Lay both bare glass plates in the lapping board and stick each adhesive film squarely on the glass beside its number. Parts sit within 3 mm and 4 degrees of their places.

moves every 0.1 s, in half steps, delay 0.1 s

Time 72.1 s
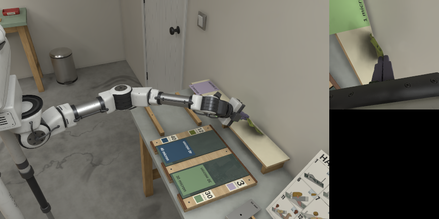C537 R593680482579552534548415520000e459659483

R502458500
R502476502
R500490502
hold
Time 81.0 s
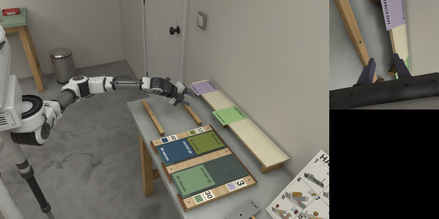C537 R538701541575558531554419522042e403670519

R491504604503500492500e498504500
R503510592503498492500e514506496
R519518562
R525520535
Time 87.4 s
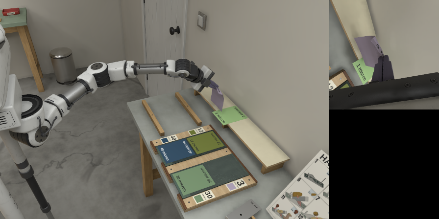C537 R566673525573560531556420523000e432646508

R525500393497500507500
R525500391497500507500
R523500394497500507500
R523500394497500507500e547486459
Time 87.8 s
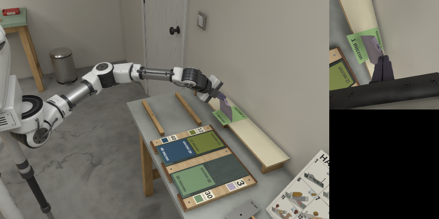C537 R571673503571564530559423524000e440643502

R525500393497500507500e544486455
R525500393499500506500e545488451
R525500393499500506500e545490447
R523500396497500505500e547492445
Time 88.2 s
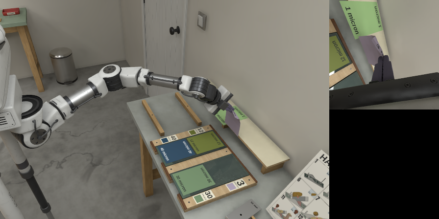C537 R576673480568567529562426526000e449641493

R524498398497500505500e544494441
R522500404499502506500e542498439
R520508414499500504500e538502444
R518522429499500504500e531506451
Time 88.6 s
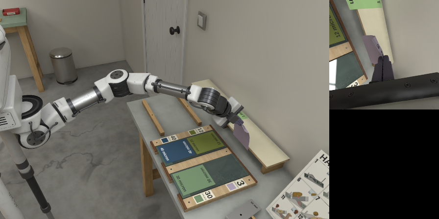C537 R581673460566570528565429526000e459639480

R516540445
R512554458
R504560471
R497554478
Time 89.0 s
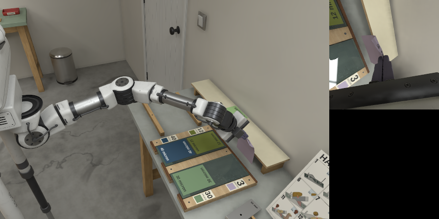C537 R584682449565571527566430527000e464643472

R483540482
R471526482
R459512482
R452506479e484490527
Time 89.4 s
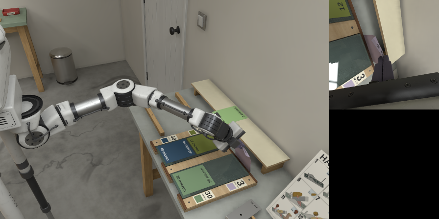C537 R580689445565571527566430527000e464647474

R451508481e483484525
R453514481e485492522
R457518484
R465522485
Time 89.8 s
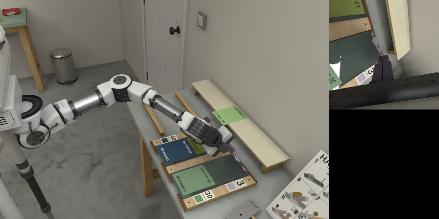C537 R570691440565571527566429527000e460645479

R474520488
R480518491
R487512496
R493508497
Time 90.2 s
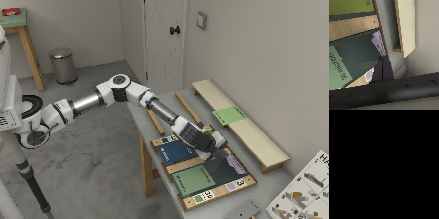C537 R565695438565571527566430527000e459646482

R498504498
hold
hold
hold
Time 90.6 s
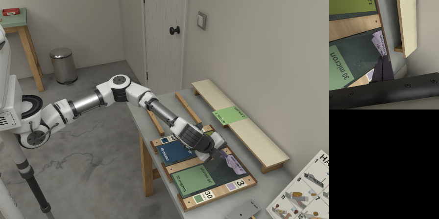C537 R564696438565571527566430527000e459647482

R496504499
R492510497
R488516498
R488520498
R489524495
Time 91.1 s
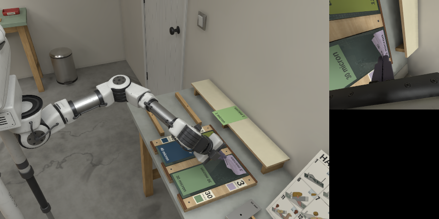C537 R563698438565571527566430527000e458647483

R489528494e498504502
R489532494
R487534494
R487536494
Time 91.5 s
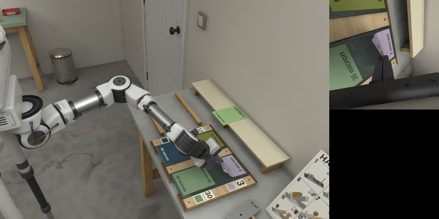C537 R560703437565571527566430527000e458649483

R487532494
R492520497
hold
hold
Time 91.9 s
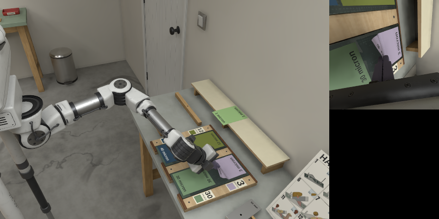C537 R558710436565571527566430527000e458652484

R502500500
R500500500500500500540
R500500498500500500540
R500500500500500500540
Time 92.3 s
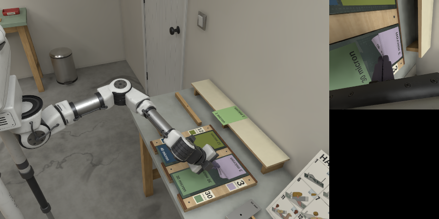C537 R558710436565571527566430527000e458652484

R500500500500500500540
R500500500500500500540
R500500500500500500531
hold
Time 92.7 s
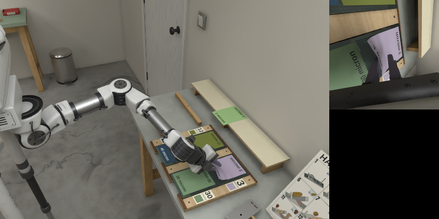C537 R558710436565571527566430527025e458652484

hold
hold
R496500499
R492500497
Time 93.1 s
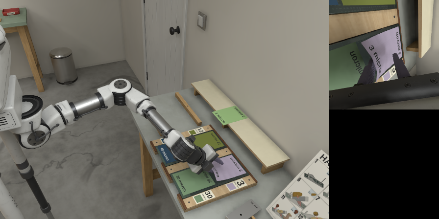C537 R558710436565571527566430527040e458652484

R489500495
R489500495
R483498492
R478492491
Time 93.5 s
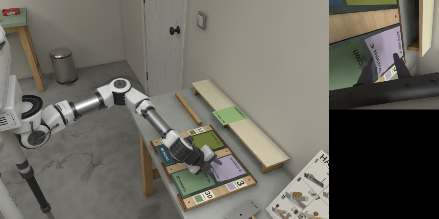C537 R556710435565571527566430527042e458652485

R493484497
R517482506
R541496516e510496486
R552512521e512506484
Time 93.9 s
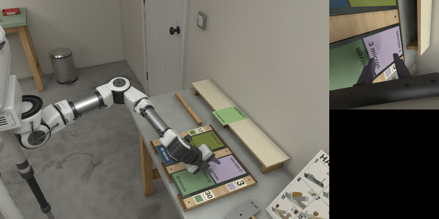C537 R555707434565571527566430527042e457651485

R539522517
R517524508
R504514501
R500508500
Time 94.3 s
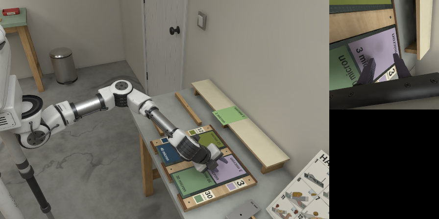C537 R563710437565571527566430527042e459653482

hold
hold
R498482498501500494500
R491460495505500489540
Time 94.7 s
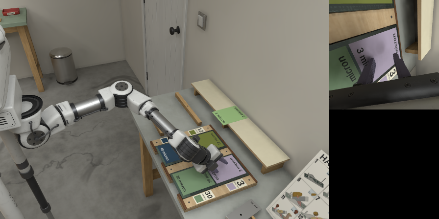C537 R563711437565571527566430527042e460654482

R474440490506500487540e488468514
R453436481505500489540e484460516
R429448472501500496540e481460519
R414462464498500502540e481470519
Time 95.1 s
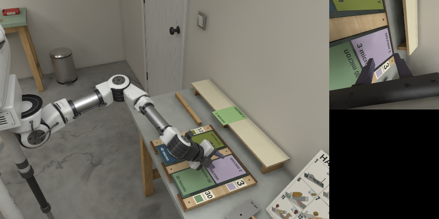C537 R556699434571564529560424524053e457648485

R405470459497500507540e484470512
R403472459497500508535
R403472459497500508500
R403472461497500508500e492476501
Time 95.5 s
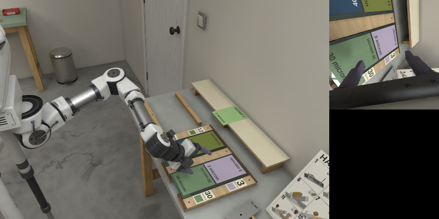C537 R536693426568568528562426526102e453642488

R403474459497500510500e494476501
R403472459497500510500e497476494
R410474463497498508500e501480492
R418476465497498507500e503482492
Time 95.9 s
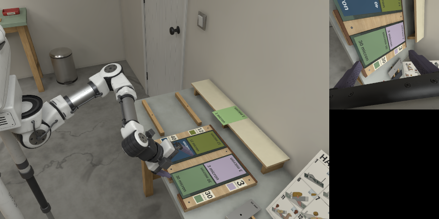C537 R517687418564572526566430527110e452637489

R437482473497500507500
R455488480
R476494489
R491498495500500502500
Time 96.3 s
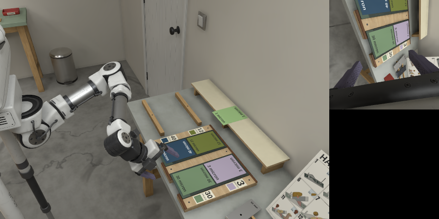C537 R505684413562574525569433529110e452635487

hold
hold
hold
hold
